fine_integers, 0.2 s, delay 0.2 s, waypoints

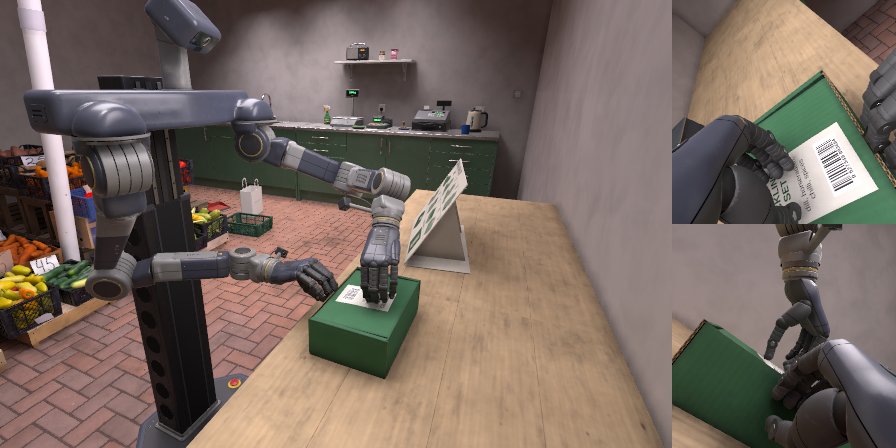R 429 3 58, 79 1 -61, 61 1 79, 15, tips 15 31 124, 21 62 125, 4 61 125, -12 63 121, -28 65 110. L 538 -3 99, 8 -2 -100, -12 99 -3, 29, tips 10 -23 124, 21 -68 126, 4 -67 125, -13 -68 122, -28 -70 110. Base. Camera 766 -654 503, -41 84 -34, 90 44 1
42872,316,5837,16670,16862,8289,1519,1503,3116,12408,2095,6164,12526,424,6107,12493,-1241,6257,12143,-2782,6499,10963,53825,-343,9936,-1839,30594,-385,2928,971,-2308,12434,2074,-6760,12560,446,-6712,12542,-1262,-6801,12166,-2796,-7036,10952,0,0,0

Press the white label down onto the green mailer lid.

43013,424,5769,16678,16886,8278,1704,1475,3075,12403,2099,6233,12545,426,6315,12586,-1237,6217,12145,-2778,6505,10961,49637,-89,9083,-1837,30735,-324,2892,1908,-2420,12490,2085,-6765,12568,447,-6731,12549,-1265,-6799,12170,-2791,-7023,10951,-13,3,-3
